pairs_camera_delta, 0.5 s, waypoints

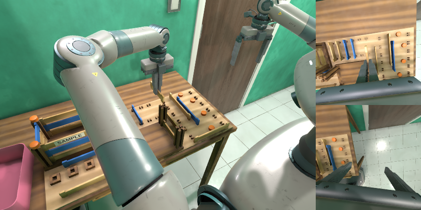R 433 -216 900, -1 74 68, 98 -12 15, 128. L -4 -64 839, -1 73 69, 89 -31 34, 6. Camera 713, 1 -73 -68

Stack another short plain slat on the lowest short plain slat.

R: position x=+0 y=+0 z=+0 rotation rx=+0.1 ry=+0.0 rz=+0.0 | L: position x=+61 y=+85 z=-88 rotation rx=-0.5 ry=+0.1 rz=-0.1 grip=-6
